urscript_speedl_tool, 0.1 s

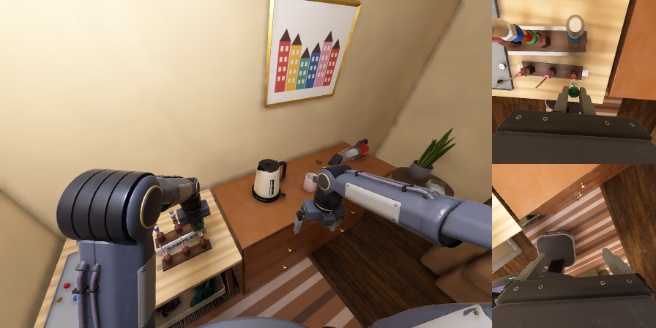R 232 505 318, 0 100 0, 100 0 5, 110. L -196 609 386, 0 100 0, 89 0 46, 20. Base. Camera 1568, 0 60 80, 100 0 0

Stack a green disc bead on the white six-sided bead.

speedl(in_tool([0.000, 0.000, 0.000, 0.00, 0.00, 0.00]), a=5) # right
rq_move(0) # right
speedl(in_tool([-0.010, -0.004, 0.094, 0.00, 0.00, 0.00]), a=5) # left
rq_move(255) # left
set_base([0.000, 0.000, 0.00])
